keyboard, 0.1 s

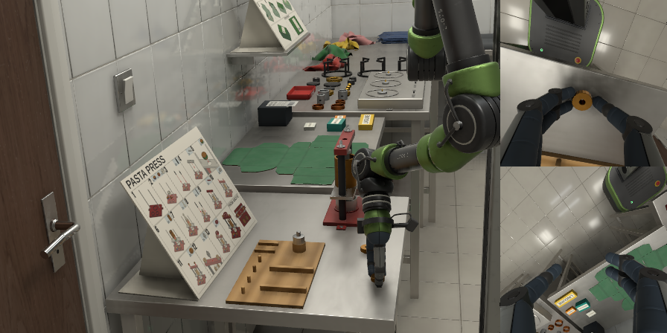R 551 411 2165, 0 100 0, -72 0 -70, 64, tips 0 -41 145, 12 40 147, -12 40 147. L 228 723 1361, 0 100 0, -8 0 -100, 26, tips 0 21 146, 12 -21 147, -12 -23 147. Base. Camera 1522, -2 32 95, 100 7 0

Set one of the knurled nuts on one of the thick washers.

L> x18 thumb 0 -2 0 index 0 1 0 middle 0 1 0
